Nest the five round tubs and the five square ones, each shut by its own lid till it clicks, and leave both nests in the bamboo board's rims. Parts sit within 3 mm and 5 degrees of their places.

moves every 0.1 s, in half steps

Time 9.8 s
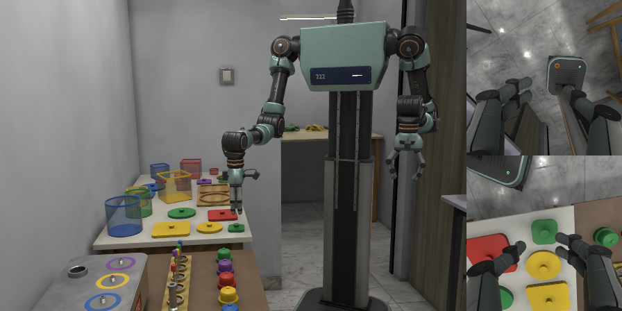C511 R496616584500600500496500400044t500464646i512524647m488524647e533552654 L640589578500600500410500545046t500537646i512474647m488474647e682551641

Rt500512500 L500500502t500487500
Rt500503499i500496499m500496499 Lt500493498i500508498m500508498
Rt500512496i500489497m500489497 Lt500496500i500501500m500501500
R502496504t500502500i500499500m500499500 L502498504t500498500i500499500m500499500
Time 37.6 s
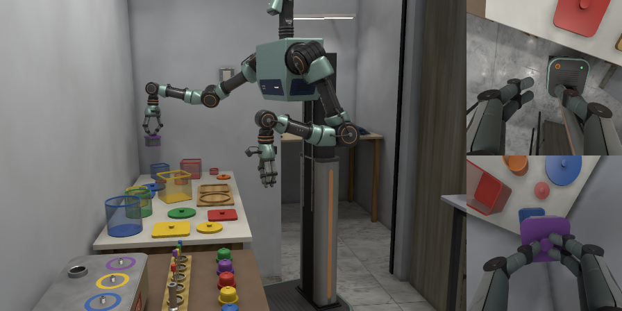C511 R386573783494600494417492444009t500487643i512515646m488512645e468527777 L525600613500600500468500595031t500524646i512477647m488477647e601562629

R504538500e500542498 L504540498e498542500
R504536498e498540498 L502538498e498542500
R502534498e498540498 L502538500e498542500
R502538498e498542498 L502540500e498542500
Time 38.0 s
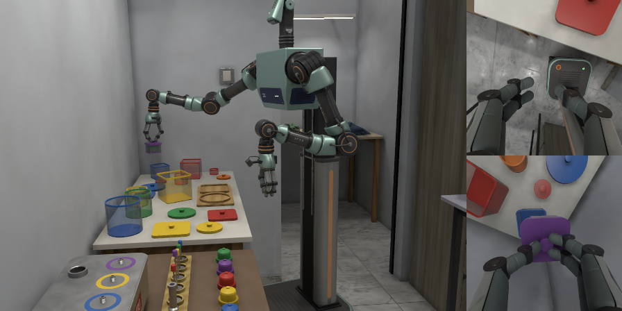C511 R386583783494600494417492444009t500487643i512515646m488512645e468536777 L525611613500600500468500595031t500524646i512477647m488477647e601571629

R504538500e500542498 L502540500e498542498
R504536500e500540500 L502540498e498542498
R502536500e500540498 L504540498e498542500
R502530500e498538498 L504532500e498542498
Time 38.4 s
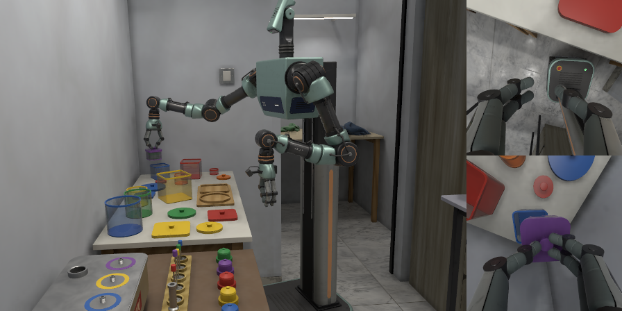C511 R386592783494600494417492444009t500487643i512515646m488512645e468545777 L525620613500600500468500595031t500524646i512477647m488477647e601580629

R504518498e498532500 L502520500e495538494
R504506500
hold
hold
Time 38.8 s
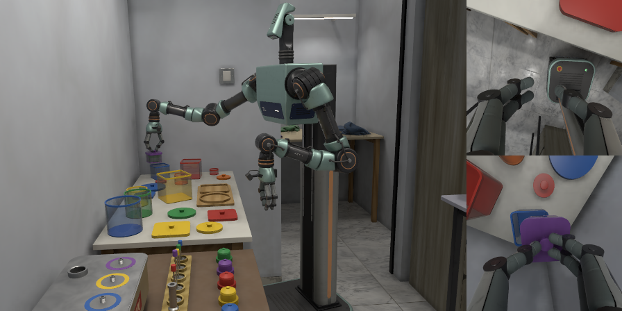C511 R386595783494600494417492444009t500487643i512515646m488512645e468549778 L525622613500600500468500595031t500524646i512477647m488477647e600585628

L504502500
R502498498
R504498500
R511498505
